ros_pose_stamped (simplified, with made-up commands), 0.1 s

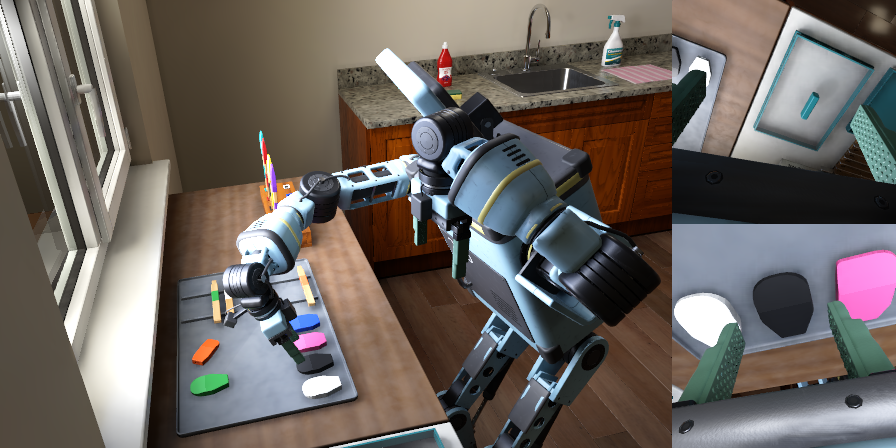R 546 -21 66, -40 6 -91, -17 -99 1, 64. L 353 238 385, 0 0 -100, 0 100 0, 110. Base. Camera 814 972 903, -32 -83 -47, -92 38 -6
right_pose: {position: {x: 0.5460, y: -0.0208, z: 0.0656}, orientation: {x: -0.975, y: 0.084, z: 0.206, w: 0.015}}
right_gripper: {position: 0.0639}
left_pose: {position: {x: 0.3533, y: 0.2382, z: 0.3855}, orientation: {x: 0.000, y: 1.000, z: 0.001, w: 0.000}}
left_gripper: {position: 0.1100}
base: {forward: 0.0000, left: 0.0000, turn_left: 0.000}

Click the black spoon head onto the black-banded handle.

right_pose: {position: {x: 0.5450, y: -0.0207, z: 0.0646}, orientation: {x: -0.975, y: 0.084, z: 0.206, w: 0.016}}
left_pose: {position: {x: 0.3533, y: 0.2384, z: 0.3854}, orientation: {x: 0.000, y: 1.000, z: 0.001, w: 0.000}}
base: {forward: 0.0000, left: 0.0002, turn_left: 0.000}
